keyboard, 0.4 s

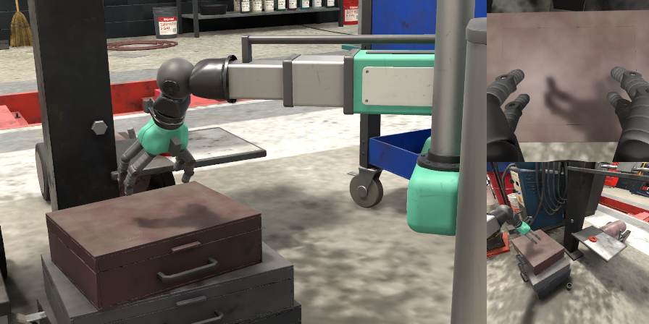R -191 402 1306, -28 87 41, 83 0 56, 108, tips 18 -62 146, 18 62 147, -18 63 147, -18 -63 147. Camera 827, -1 28 96, 100 3 0

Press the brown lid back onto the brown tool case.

> d3 r12 s3 i4 j3 x1 middle 0 -1 0 ring 0 1 0
